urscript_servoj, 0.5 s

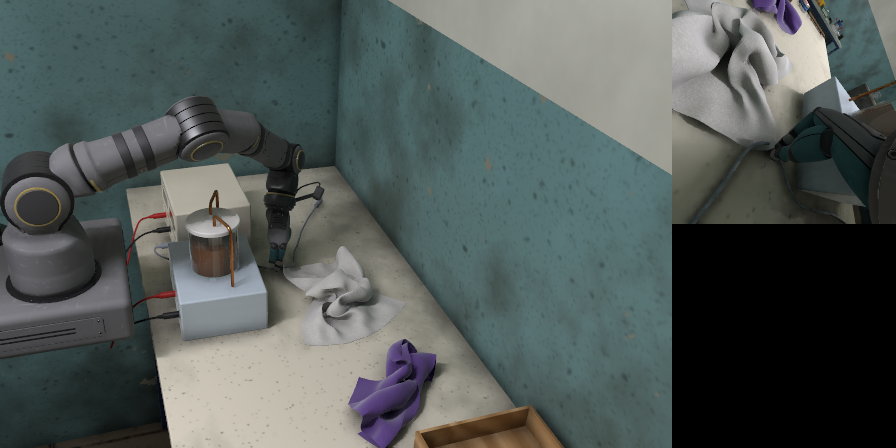R joints -1 69 40 72 127 -88 -20, 471 129 21, -6 10 -99, -36 -93 -8, 0, tips 12 35 106, 13 46 106, 6 38 53. Torso joints 582. Base. Camera 178 -1083 836, 28 82 -50, 95 -30 4
servoj([-0.0195, 1.1971, 0.6909, 1.2540, 2.2197, -1.5325, -0.3545])
rq_move(255)
set_thumb([0.012, 0.035, 0.106])
set_index([0.013, 0.046, 0.106])
set_middle([0.006, 0.038, 0.053])
set_torso([0.582])
set_base([0.000, 0.000, 0.0000])

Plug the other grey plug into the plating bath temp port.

servoj([0.1101, 1.1002, 0.7692, 1.4580, 2.1119, -1.2920, -0.6076])
set_thumb([0.014, 0.053, 0.099])
set_index([0.017, 0.027, 0.098])
